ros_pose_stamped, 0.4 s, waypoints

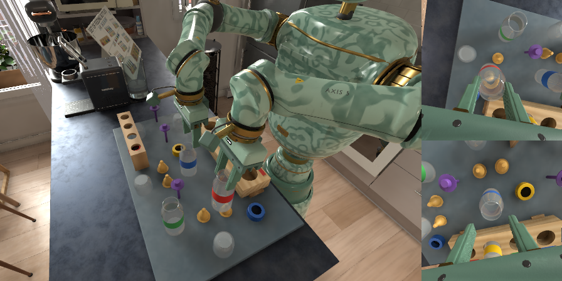R 530 8 165, -1 0 -100, 0 -100 0, 54. L 526 185 190, 20 0 -98, 0 -100 0, 36. Base. Camera 696 418 572, -35 -63 -69, -89 46 3
right_pose: {position: {x: 0.5295, y: 0.0080, z: 0.1652}, orientation: {x: -1.000, y: 0.000, z: 0.003, w: 0.000}}
right_gripper: {position: 0.0539}
left_pose: {position: {x: 0.5255, y: 0.1851, z: 0.1904}, orientation: {x: -0.995, y: -0.001, z: -0.099, w: 0.002}}
left_gripper: {position: 0.0363}
base: {forward: 0.0000, left: 0.0000, turn_left: 0.000}

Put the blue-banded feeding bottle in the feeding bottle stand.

right_pose: {position: {x: 0.5428, y: 0.0048, z: 0.1559}, orientation: {x: -1.000, y: 0.000, z: -0.005, w: 0.000}}
left_pose: {position: {x: 0.4037, y: 0.1223, z: 0.1847}, orientation: {x: -0.995, y: 0.003, z: -0.098, w: 0.001}}
left_gripper: {position: 0.0249}
base: {forward: 0.0000, left: 0.0001, turn_left: 0.000}
